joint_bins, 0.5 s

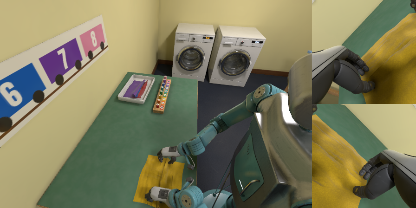R joints 30 17 -56 111 -11 -84 59, 468 -62 19, 15 0 -99, 99 -3 15, 29, tips 15 22 124, 21 67 125, 4 66 125. L joints 22 27 -44 117 -5 -76 50, 472 133 19, 16 -1 -99, -99 2 -16, 28, tips 15 -23 125, 21 -67 126, 4 -66 126. Torso joints 288. Base. Camera 420 374 818, 17 -73 -66, -97 -24 1

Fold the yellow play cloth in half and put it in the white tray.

126 129 127 131 126 127 129 38 128 132 128 128 122 128 128 123 128 126 129 128 130 127 128 129 13 129 118 126 128 136 126 128 132 127 128 128 128 128
